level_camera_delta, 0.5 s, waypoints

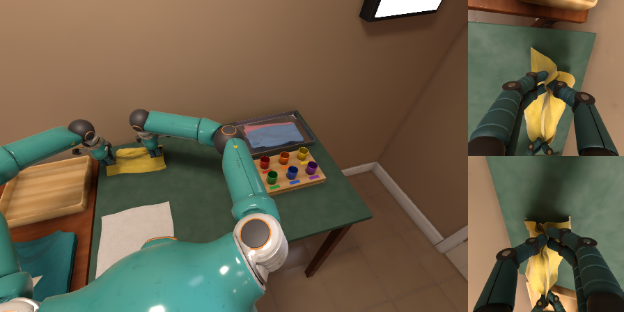R -329 741 687, -9 95 31, 27 32 -91, 0, tips 0 -6 143, 12 9 145, -12 8 146. L -504 744 641, -8 95 31, -25 -32 91, 0, tips 0 9 146, 12 -4 148, -12 -4 147. Base. Camera 1685, -1 75 66, 100 1 0

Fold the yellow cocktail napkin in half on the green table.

R510515465501500500500t500506498i500496498m500494498 L510515465500500500500t500486494i500511495m500509496 B500499500
